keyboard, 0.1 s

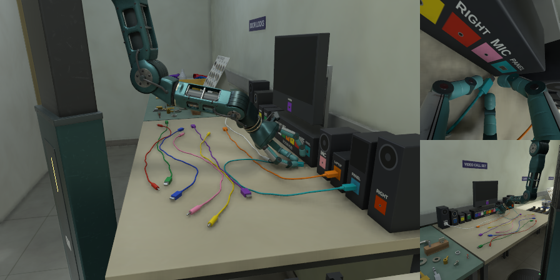R 246 336 855, 77 59 -25, 1 -41 -91, 27, tips 0 -22 152, 19 11 152, -19 11 153. Base. Camera 1210, -1 30 95, 100 3 0

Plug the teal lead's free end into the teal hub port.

> f1
